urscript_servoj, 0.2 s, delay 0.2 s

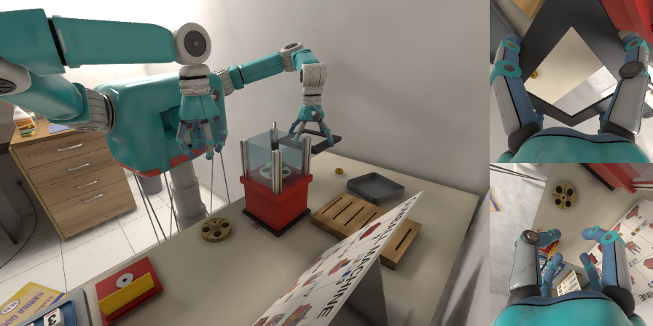R joints 109 61 -83 112 -65 87 -82, 389 -173 289, 1 -2 -100, 90 -43 1, 45, tips 0 -29 123, 30 0 123, 0 29 123, -30 0 123. L joints 96 60 -88 99 -76 80 -44, 473 229 190, 0 0 -100, -19 -98 0, 126, tips 0 83 116, 83 0 117, 0 -83 117, -83 0 116. Torso joints 492. Base. Camera 760 -479 484, -57 69 -45, 79 61 -7
servoj([1.9036, 1.0656, -1.4511, 1.9621, -1.1372, 1.5183, -1.4310]) # right
rq_move(163) # right
set_thumb([0.000, -0.029, 0.123]) # right
set_index([0.030, 0.000, 0.123]) # right
set_middle([0.000, 0.029, 0.123]) # right
set_ring([-0.030, 0.000, 0.123]) # right
servoj([1.6713, 1.0460, -1.5445, 1.7341, -1.3314, 1.3946, -0.7764]) # left
rq_move(0) # left
set_thumb([0.000, 0.083, 0.116]) # left
set_index([0.083, 0.000, 0.117]) # left
set_middle([0.000, -0.083, 0.117]) # left
set_ring([-0.083, 0.000, 0.116]) # left
set_torso([0.492])
set_base([0.000, 0.000, 0.0000])

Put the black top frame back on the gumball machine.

servoj([1.7356, 1.3380, -1.5147, 2.2055, -1.2848, 1.4123, -1.3828]) # right
rq_move(164) # right
set_thumb([0.000, -0.029, 0.124]) # right
servoj([1.8455, 1.0158, -1.4526, 1.6259, -1.1811, 1.5985, -0.7902]) # left
set_thumb([0.000, 0.066, 0.123]) # left
set_index([0.052, 0.000, 0.126]) # left
set_middle([0.000, -0.053, 0.126]) # left
set_ring([-0.053, 0.000, 0.126]) # left
set_torso([0.491])
set_base([0.000, 0.000, 0.0001])
